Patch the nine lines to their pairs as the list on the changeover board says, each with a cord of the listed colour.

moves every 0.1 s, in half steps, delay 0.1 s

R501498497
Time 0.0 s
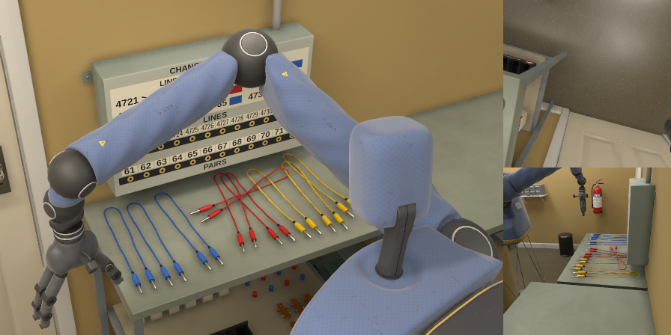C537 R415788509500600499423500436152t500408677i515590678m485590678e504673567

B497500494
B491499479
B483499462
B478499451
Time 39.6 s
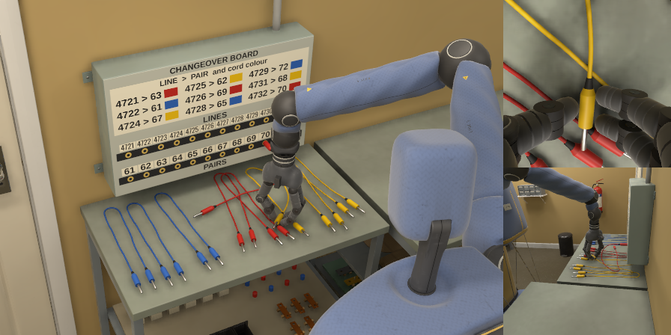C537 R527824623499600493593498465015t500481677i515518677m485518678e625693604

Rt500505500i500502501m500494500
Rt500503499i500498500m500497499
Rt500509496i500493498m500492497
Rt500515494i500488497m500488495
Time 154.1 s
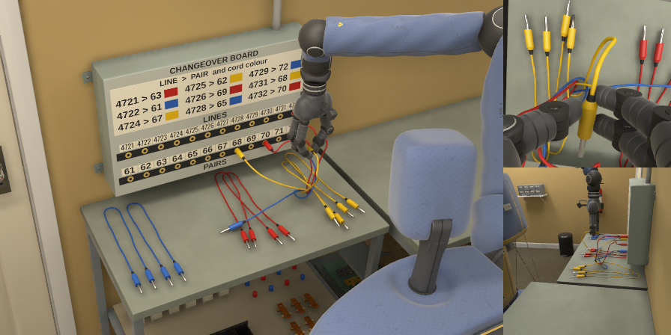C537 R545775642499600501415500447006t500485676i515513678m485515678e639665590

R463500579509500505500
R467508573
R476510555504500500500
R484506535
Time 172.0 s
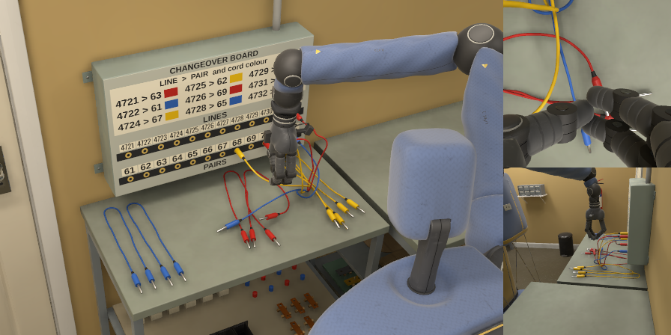C537 R524792628496600499517500401000t500495672i515508675m485506676e630681599

R493480524500566500500t500494504i500504503m500502502e487494499
R493482520500554500500t500496504i500502503m500501502e484478491
R494488507502526499500t500498504i500500503
Ri500497501
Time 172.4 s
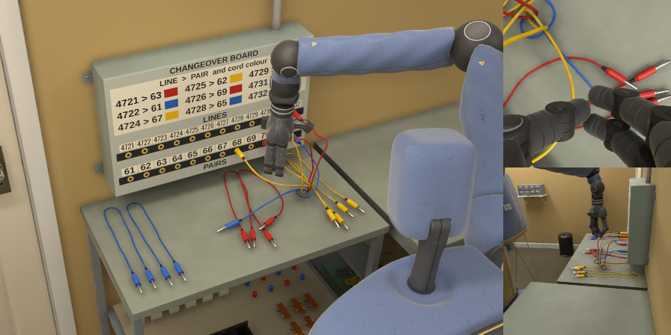C537 R523789632496600501480500402000t500491676i515510678m485507678e628678598

Rt500499500i500499500
R499498498500500500500t500505497i500496498m500495498
R500500494500494500500t500502498i500499499m500498499
R498502490500484500500t500494500i500506500m500507500
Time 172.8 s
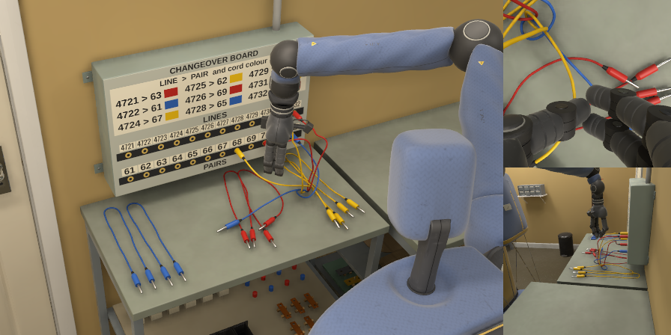C537 R523790632496600501482500402000t500493675i515508677m485506677e628678598

R499508486500470500500t500485501i500513501m500515501
R498514479500454500500t500484501i500514501m500515501
R497518475500442500500e494500500
R496520474500436500500m500505500e491496499
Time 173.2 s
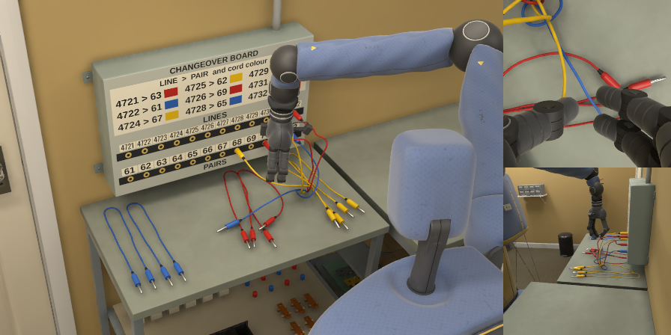C537 R522793629496600499515500401021t500477676i515521678m485520678e627678598

R497520471500434500500t500499500e491496499
R497522471500434500500e491498499
R497520471500436500500e487498499
R497518475500442500500e489500500
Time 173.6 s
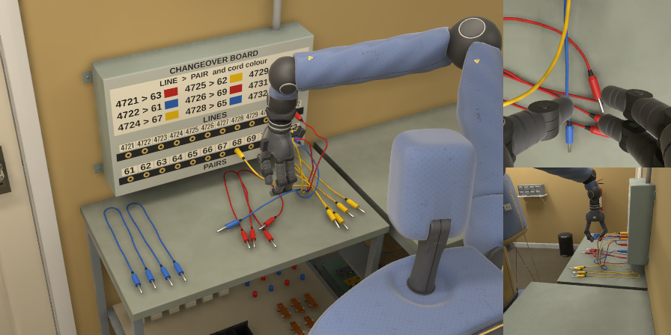C537 R522798623497600498561500421024t500476676i515522678m485522678e625676597

R499514481500454500500e492502501
R499508486498470501500e494502500
R499502492498484501500
hold
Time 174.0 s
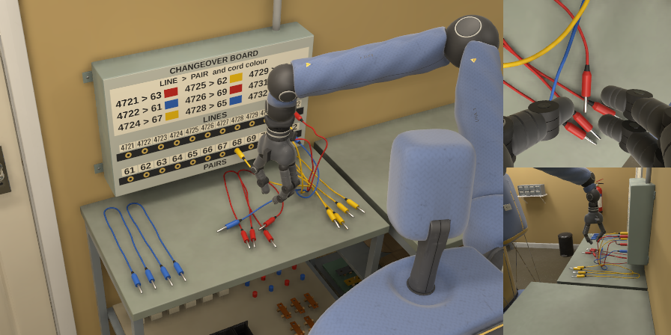C537 R521801620497600496579500439024t500476676i515522678m485522678e624675597

hold
R499510496498502501500t500501500i500498500m500498500
R496528495494502502500t500502499i500497499
R494550496488502503500t500507498i500494498m500494498
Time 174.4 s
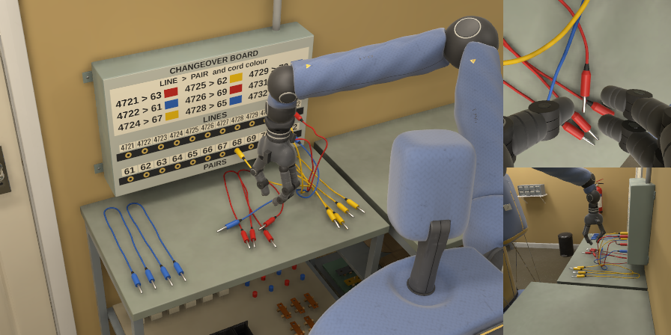C537 R521804620497600494579499438022t500477676i515521678m485521678e624678598

R494566496484502504500t500502499i500498499m500498499
R494570496486500503500t500506499i500496499m500496499
R496564495491500504500t500498501i500502501m500502501
R498546494
